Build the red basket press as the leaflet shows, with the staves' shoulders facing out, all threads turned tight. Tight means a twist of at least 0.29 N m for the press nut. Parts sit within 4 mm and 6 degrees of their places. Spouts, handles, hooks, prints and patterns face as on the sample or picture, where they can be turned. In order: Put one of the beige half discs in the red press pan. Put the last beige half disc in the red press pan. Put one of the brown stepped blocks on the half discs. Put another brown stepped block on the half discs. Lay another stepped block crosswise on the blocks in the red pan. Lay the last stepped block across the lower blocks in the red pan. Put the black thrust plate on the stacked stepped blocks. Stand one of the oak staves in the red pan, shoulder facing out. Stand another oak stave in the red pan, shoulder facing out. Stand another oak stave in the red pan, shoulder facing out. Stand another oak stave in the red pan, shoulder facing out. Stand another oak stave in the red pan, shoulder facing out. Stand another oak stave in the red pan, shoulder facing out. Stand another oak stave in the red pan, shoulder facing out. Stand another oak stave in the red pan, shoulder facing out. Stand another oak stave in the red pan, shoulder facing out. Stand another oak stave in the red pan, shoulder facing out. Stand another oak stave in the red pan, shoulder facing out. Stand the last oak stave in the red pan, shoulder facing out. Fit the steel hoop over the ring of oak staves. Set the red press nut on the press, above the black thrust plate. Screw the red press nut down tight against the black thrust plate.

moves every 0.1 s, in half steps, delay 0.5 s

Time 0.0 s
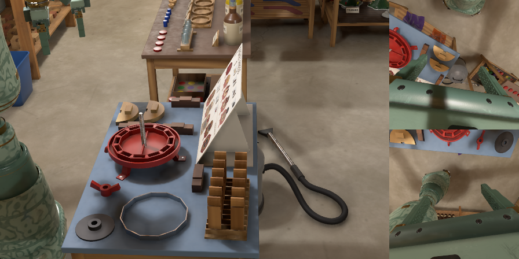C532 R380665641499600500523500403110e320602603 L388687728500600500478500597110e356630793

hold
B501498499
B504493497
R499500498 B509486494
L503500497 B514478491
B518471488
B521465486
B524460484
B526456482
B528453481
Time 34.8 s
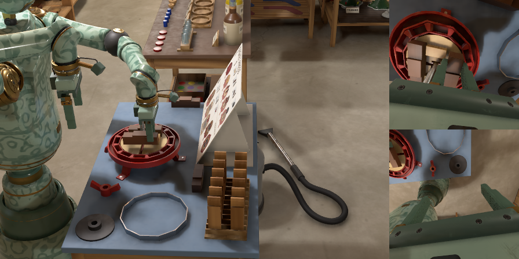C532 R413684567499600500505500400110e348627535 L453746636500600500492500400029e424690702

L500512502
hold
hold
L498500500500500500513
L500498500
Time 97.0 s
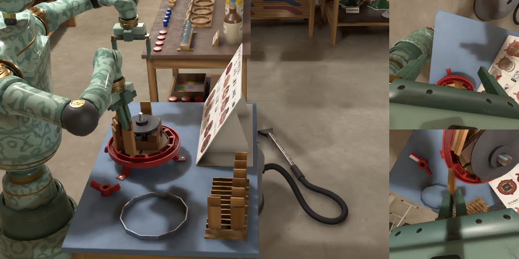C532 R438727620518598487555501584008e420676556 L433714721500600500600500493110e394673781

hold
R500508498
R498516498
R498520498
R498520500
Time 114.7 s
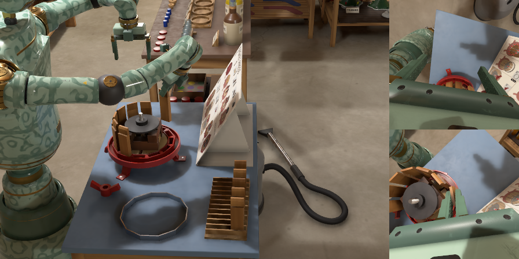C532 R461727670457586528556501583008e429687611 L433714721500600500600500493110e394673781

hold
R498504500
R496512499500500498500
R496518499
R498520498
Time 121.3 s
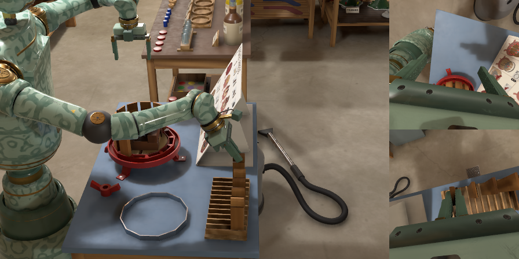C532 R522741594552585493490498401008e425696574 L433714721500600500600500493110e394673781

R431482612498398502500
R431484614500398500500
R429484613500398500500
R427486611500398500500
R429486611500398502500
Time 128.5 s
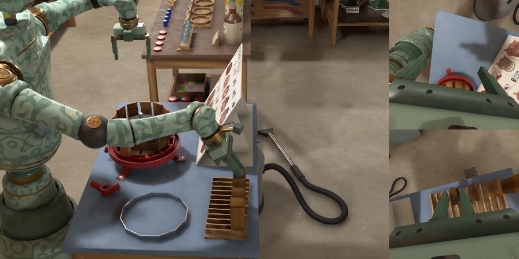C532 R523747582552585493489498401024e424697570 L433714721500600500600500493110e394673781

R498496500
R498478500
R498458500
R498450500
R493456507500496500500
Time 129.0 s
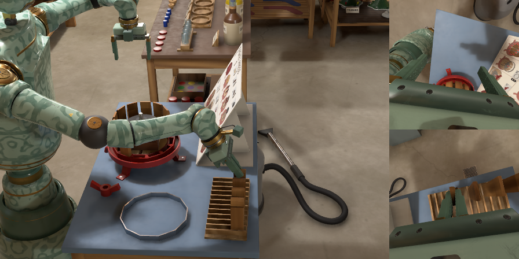C532 R522749582551585492489498401008e424698570 L433714721500600500600500493110e394673781

R476466530500484500500
R453476560500468500500
R431478588500442500500e471510448
R416474609500418500500
R409474616500406500500
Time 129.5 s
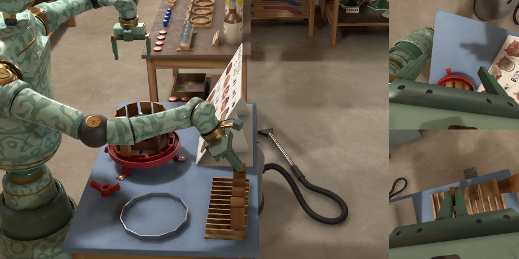C532 R522742582552585492489498401008e424695569 L433714721500600500600500493110e394673781

R406476619500402502500
R404476619500402502500
R401474617500402502500
R401474615502404502500
R402476611502408502500
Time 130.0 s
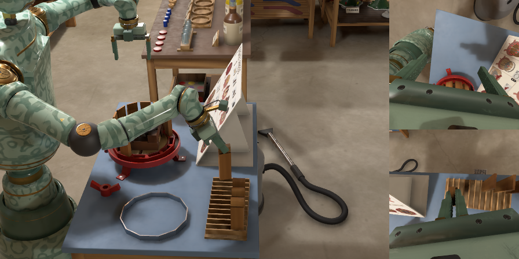C532 R510735599551585512527497404008e418697559 L433714721500600500600500493110e394673781

R409482600500430500500
R420490582500454500500
R439504550500478502500
R459514523
R479514505
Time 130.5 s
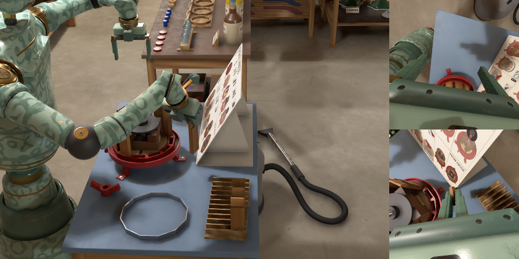C532 R485729629523586546590499457008e418698559 L433714721500600500600500493110e394673781

hold
hold
hold
R500506502
R500514502502500498500
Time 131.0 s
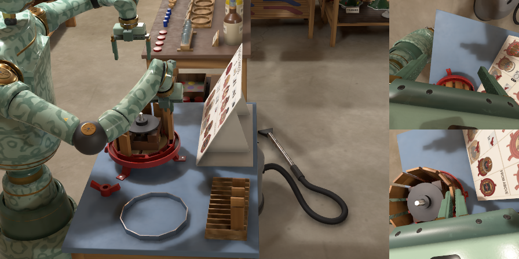C532 R468728646504586551600500492008e420699564 L433714721500600500600500493110e394673781

R500520502
R500520500
R500522500
R498524500
R498522500
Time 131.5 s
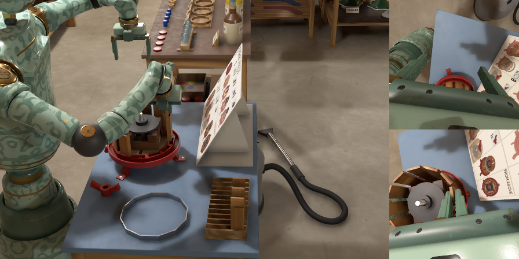C532 R467730647504586551600500493008e420700564 L433714721500600500600500493110e394673781

R500512500
R500506500
hold
hold
R498500500500500500516
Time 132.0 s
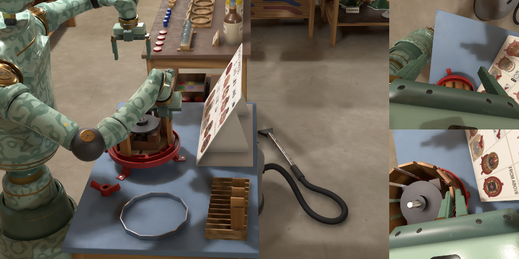C532 R467736647505585552600499493008e419703564 L433714721500600500600500493110e394673781

hold
R498498500
R500492500
R500474500
R498458500
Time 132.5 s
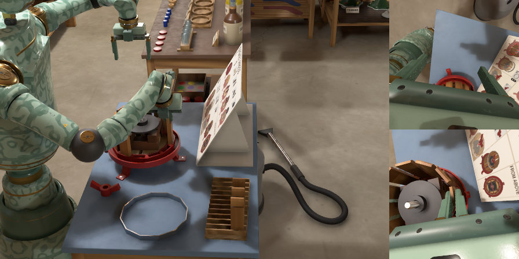C532 R467737647505585552600499492010e418704564 L433714721500600500600500493110e394673781

R498454498
R503460493
R520476472500506500500
R538492449500516500500
R562504419500540500500
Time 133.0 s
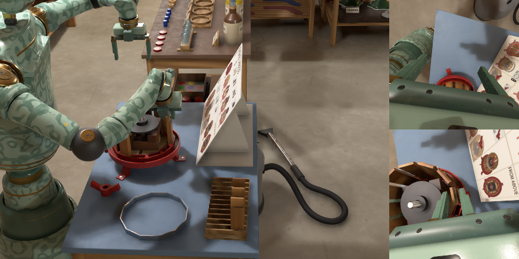C532 R467734647505585552600499493024e419703564 L433714721500600500600500493110e394673781

R579508398500564500500
R585508389500578500500
R587508387500584498500
R587508385500586498500
R584508383500586500500
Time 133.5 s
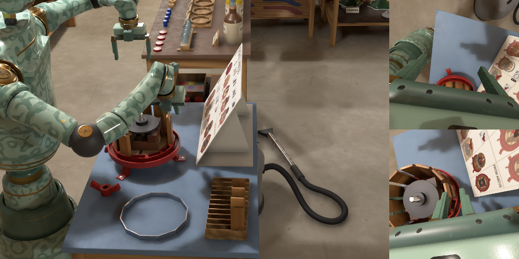C532 R473728640509585551599499484024e419698562 L433714721500600500600500493110e394673781

R584508381500586500500
R584508381500584500500
R582510381500584498500
R577512384500578498500
R565514402500556498500
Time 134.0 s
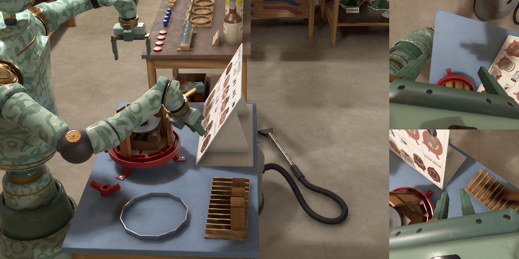C532 R495730610540586532565499424024e414697552 L433714721500600500600500493110e394673781

R553518425498532500500
R531524454498514500500
R513528482
R503518495
R500506500500500498500
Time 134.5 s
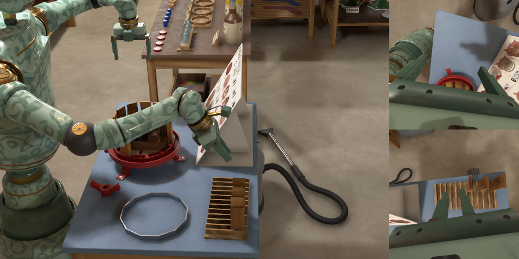C532 R516733580552585498499499400024e418694557 L433714721500600500600500493110e394673781

hold
hold
R498514500
R498530500
R498542500
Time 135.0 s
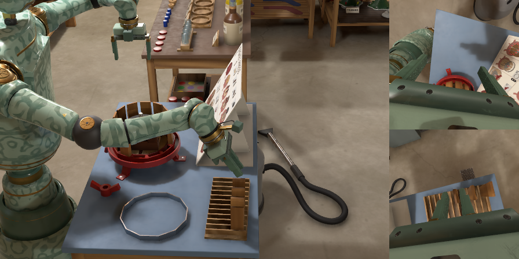C532 R521738571551585493489498401024e422693563 L433714721500600500600500493110e394673781

R500542500500502500500
R498534500
R498520498
R500508500
R500504500500500500476
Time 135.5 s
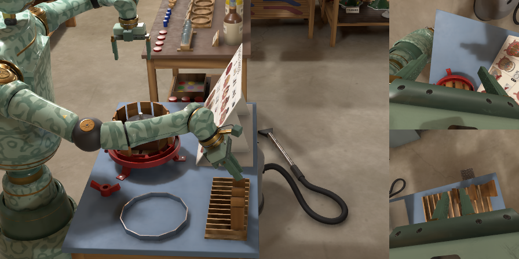C532 R521742571552585493489498401024e421695563 L433714721500600500600500493110e394673781

hold
hold
hold
R498494500
R498476500
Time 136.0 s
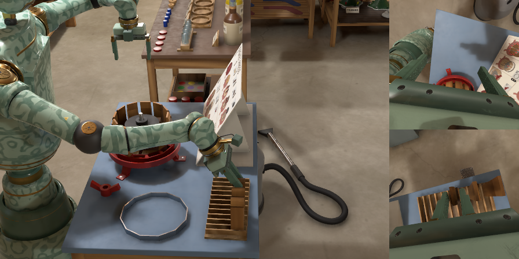C532 R521749571552585492488498401024e421698565 L433714721500600500600500493110e394673781

R498456500
R498450500500498500500
R493456507500496500500
R473468531500486500500
R451474561500474500500e472504454
R427474587500454500500
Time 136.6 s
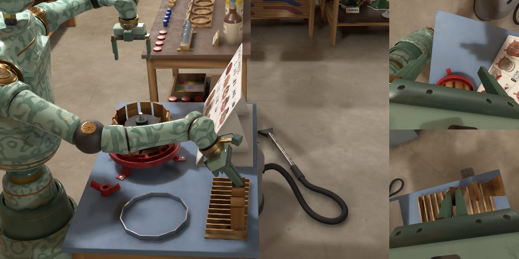C532 R521748571552585492488498401008e421697564 L433714721500600500600500493110e394673781

R414472605500438500500
R407472614500430500500
R405474615500428502500
R403474615500428502500
R403474613500428502500
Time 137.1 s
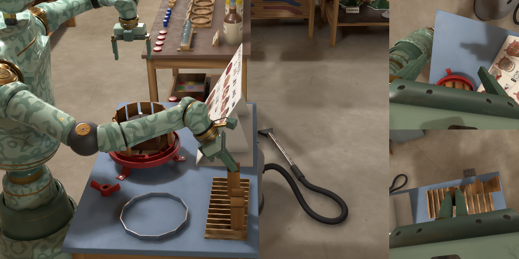C532 R518738576552585496495498400008e418696558 L433714721500600500600500493110e394673781

R400474611502434502500
R400478609502442502500
R404492596500462500500
R412504581
R432510556502496502500
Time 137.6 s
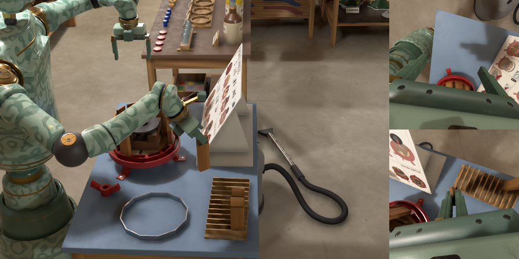C532 R493731606545585526554498416008e411697549 L433714721500600500600500493110e394673781

R457510533502498502500
R480508513
R493502505
hold
hold
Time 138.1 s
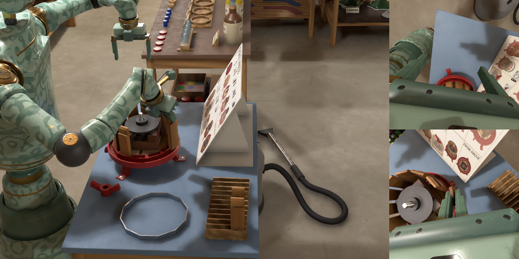C532 R469728631531585542582498443008e412698550 L433714721500600500600500493110e394673781

hold
R500506500
R500516500498500500500
R500520500
R500520498
R500522498
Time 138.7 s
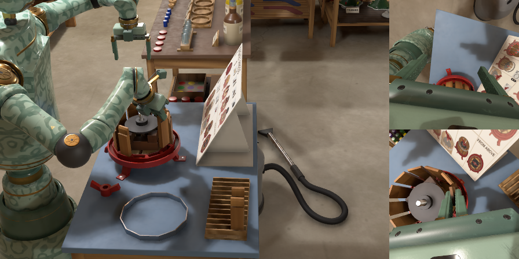C532 R463729636530585543583499444008e412699551 L433714721500600500600500493110e394673781

R498524498
R498520500
R500514500
hold
hold
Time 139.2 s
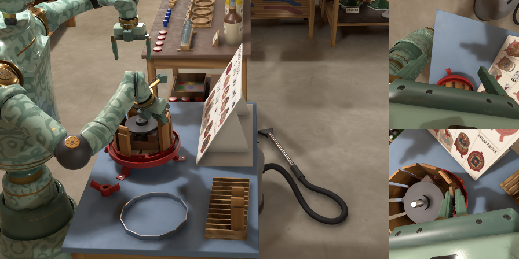C532 R464733635530586542583499444008e412701551 L433714721500600500600500493110e394673781

R498500500
hold
R498500500500500500516
hold
R500498500
R500496500
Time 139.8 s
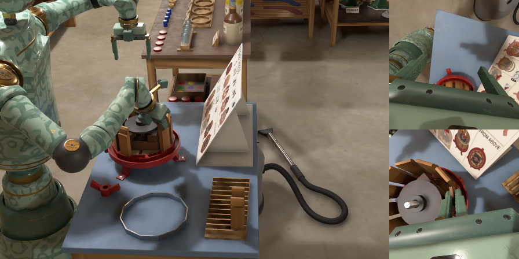C532 R464737635530586542583499444008e411703551 L433714721500600500600500493110e394673781

R500492500
R498474500
R498458500
R500454498
R503460493500502500500
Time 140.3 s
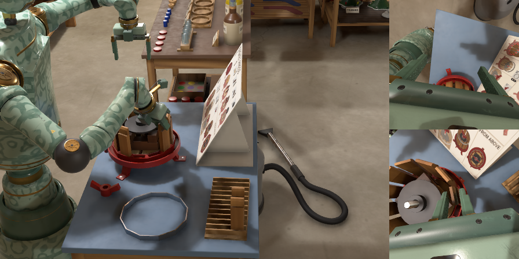C532 R464737635530586542583499444024e411703551 L433714721500600500600500493110e394673781

R522476470500508500500
R544492444500516500500
R566504416500530500500
R580508396500544500500
R587508387500554500500
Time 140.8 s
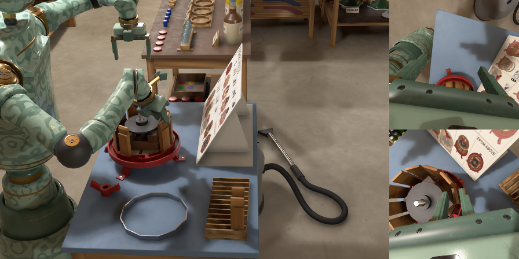C532 R464729635530586542583499444024e412699551 L433714721500600500600500493110e394673781

R587508385500556498500
R587508385500556498500
R586508383500556498500
R586508383500556500500
R585508385500556500500
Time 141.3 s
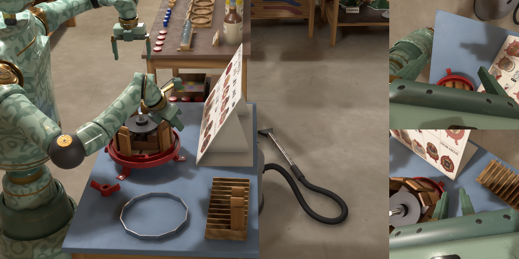C532 R479729616539586533566499425024e409696546 L433714721500600500600500493110e394673781

R583508385500556498500
R581510388500552498500
R572514403500538498500
R559516424498522498500
R535524454
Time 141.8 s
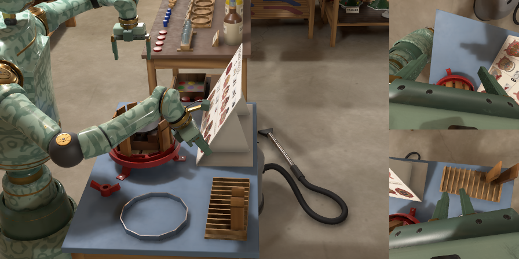C532 R501731586550586510522499403024e410695546 L433714721500600500600500493110e394673781

R515528479
R503520495
hold
hold
hold
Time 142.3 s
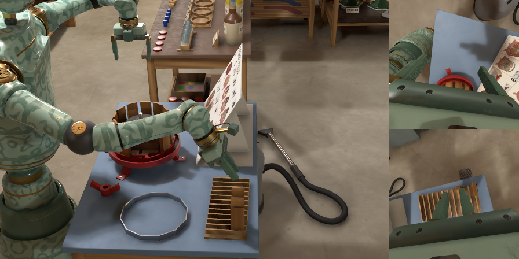C532 R519735561551586493489499401024e418692556 L433714721500600500600500493110e394673781

hold
hold
R498514500
R498530502
R498542502500500502500
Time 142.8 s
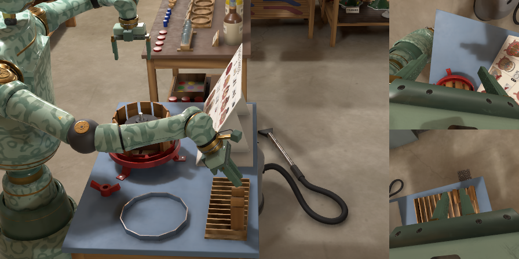C532 R520738560552585493489498401024e419693559 L433714721500600500600500493110e394673781

R500542500
R500532500
R498520500
R498510500
R498504500500500500476
R500500500
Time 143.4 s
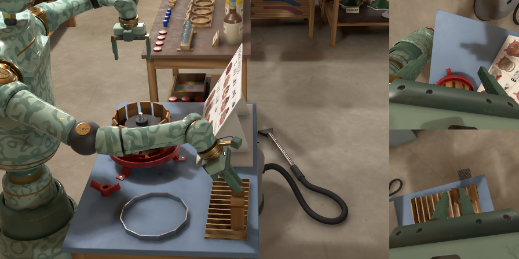C532 R520745561551586493489498401024e419695560 L433714721500600500600500493110e394673781

hold
hold
R498496500
R498478500
R498458500
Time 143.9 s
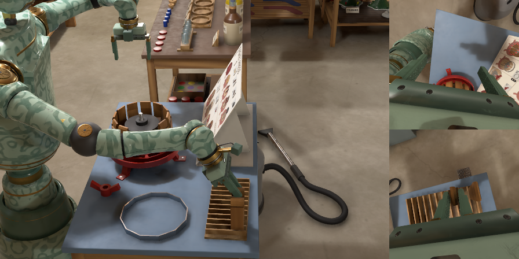C532 R520749561551586493489498401008e420697561 L433714721500600500600500493110e394673781

R498450500
R495456505
R475466522500496500500e480492467
R450476544500492500500
R424480569500482500500
R408478586502474500500
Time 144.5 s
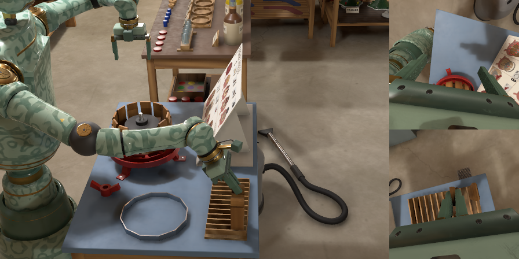C532 R520745561551586493489498401008e419696560 L433714721500600500600500493110e394673781

R400476593502468500500
R398478595500468502500
R398478595500468502500
R398478595500468502500
R398478593500468502500
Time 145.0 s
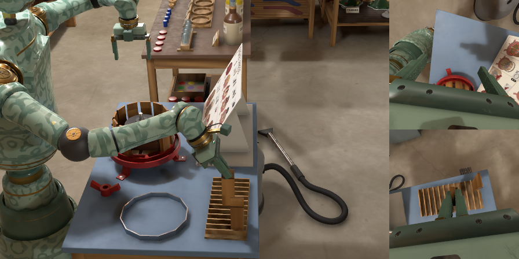C532 R513737567552585494493497400008e413695551 L433714721500600500600500493110e394673781

R398480595500468502500
R400482597502472502500
R404486598502476500500
R416496597500484500500
R433508590
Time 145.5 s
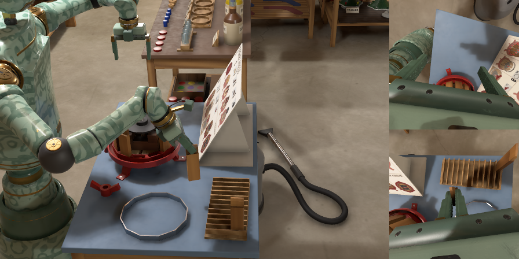C532 R486731593552585510522498403008e404695540 L433714721500600500600500493110e394673781

R456512568
R475510545
R487504520
R495500507
hold
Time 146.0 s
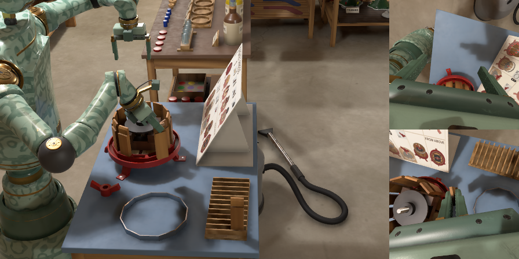C532 R461727617548585521543498410008e405695541 L433714721500600500600500493110e394673781

hold
hold
R500508500
R500520500
R500530500500502500500
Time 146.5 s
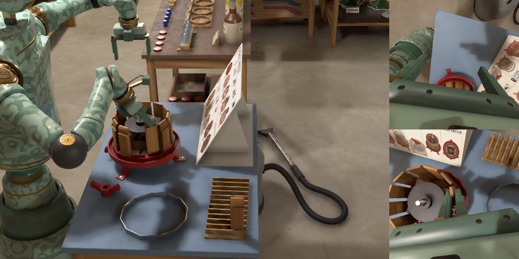C532 R455729628548585521543498410008e410697547 L433714721500600500600500493110e394673781

R500532498
R500526500
R500520500
R498510500
hold
hold
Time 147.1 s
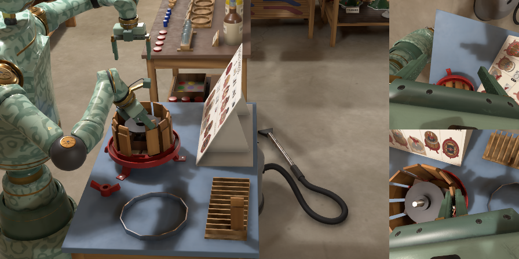C532 R455733628548585521543498410008e409699548 L433714721500600500600500493110e394673781

hold
R500500500500500500516
hold
R500498500
R498492500
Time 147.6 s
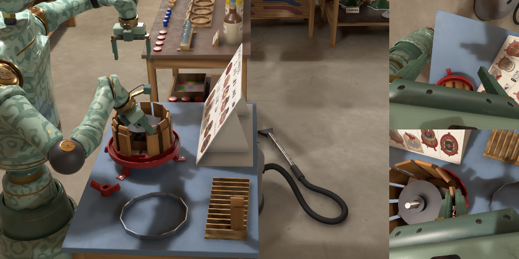C532 R455737628548585521543498410008e408702548 L433714721500600500600500493110e394673781

R498476500
R498460500
R500454498
R503458495
R519474477
R537492454500504500500
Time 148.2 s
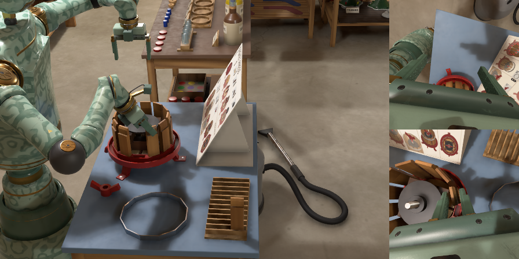C532 R455736628548585521543498410024e408702548 L433714721500600500600500493110e394673781

R559504426500512502500
R578506406500520500500
R585506397500524500500
R584506395500526500500
R584506395500526500500
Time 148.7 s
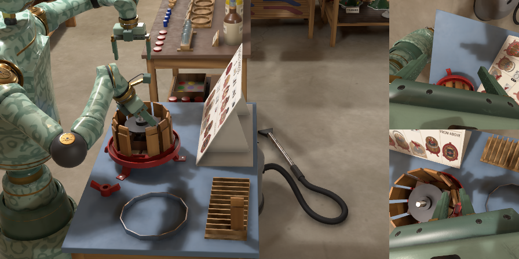C532 R457727626548585521543498410024e410696547 L433714721500600500600500493110e394673781

R584508393500526498500
R586508393500526498500
R586506395500526498500
R585506397500526500500
R584506395500524500500
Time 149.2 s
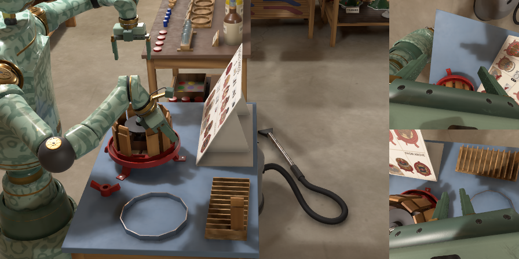C532 R476729603550586513527499404024e404695540 L433714721500600500600500493110e394673781

R584508395498524498500
R583508399498522498500
R571512416500516498500
R556518434500510498500
R532524460
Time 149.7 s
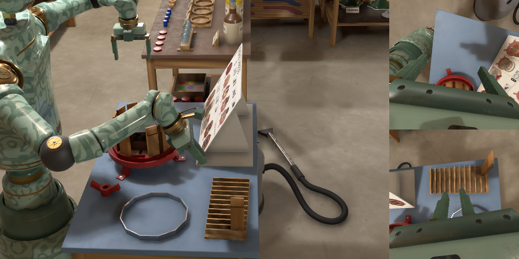C532 R498731575551586502505499400024e406694542 L433714721500600500600500493110e394673781

R516526483
R503518495
hold
hold
hold
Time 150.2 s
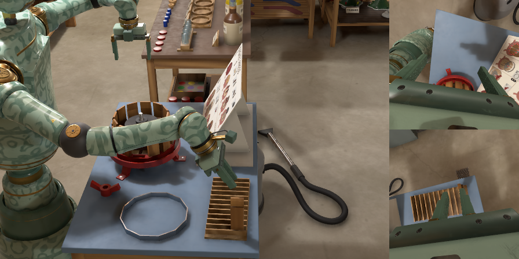C532 R517734552551586494489499401024e417692554 L433714721500600500600500493110e394673781

hold
hold
R500498502
hold
hold
